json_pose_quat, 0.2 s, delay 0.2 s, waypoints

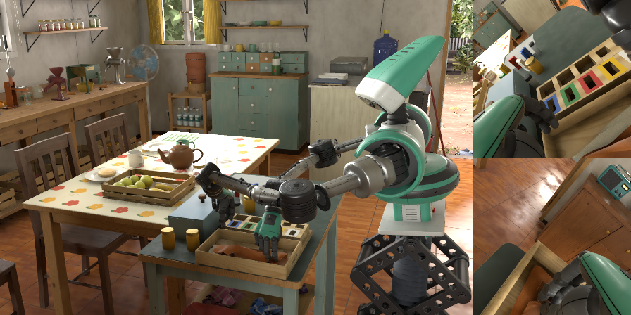R 374 261 834, 1 -1 -100, -5 100 -1, 0, tips 14 37 125, 25 49 125, 4 49 126, -10 40 61, -21 40 55. L 552 219 914, -1 -1 -100, -9 100 -1, 41, tips 15 -19 124, 23 -75 125, 6 -75 125, -10 -40 66, -21 -39 60. Base. Camera -79 1595 1594, 38 -88 -29, -92 -39 -2
{"right": {"position": [0.374, 0.261, 0.834], "rotation": [0.005, -0.024, 1.000, -0.003], "gripper": 0.000, "thumb": [0.014, 0.037, 0.125], "index": [0.025, 0.049, 0.125], "middle": [0.004, 0.049, 0.126], "ring": [-0.010, 0.040, 0.061], "little": [-0.021, 0.040, 0.055]}, "left": {"position": [0.552, 0.219, 0.914], "rotation": [0.005, 0.046, -0.999, 0.005], "gripper": 0.041, "thumb": [0.015, -0.019, 0.124], "index": [0.023, -0.075, 0.125], "middle": [0.006, -0.075, 0.125], "ring": [-0.010, -0.040, 0.066], "little": [-0.021, -0.039, 0.060]}, "base": [0.000, 0.000, 0.000]}

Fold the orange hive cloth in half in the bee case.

{"right": {"position": [0.375, 0.261, 0.840], "rotation": [0.006, -0.020, 1.000, -0.003], "thumb": [0.017, 0.061, 0.116], "index": [0.021, 0.038, 0.121], "middle": [0.005, 0.038, 0.120], "ring": [-0.010, 0.041, 0.057], "little": [-0.021, 0.041, 0.052]}, "left": {"position": [0.551, 0.220, 0.914], "rotation": [0.004, 0.040, -0.999, 0.005], "gripper": 0.042, "thumb": [0.015, -0.018, 0.124], "ring": [-0.010, -0.041, 0.066]}, "base": [0.000, -0.001, 0.000]}
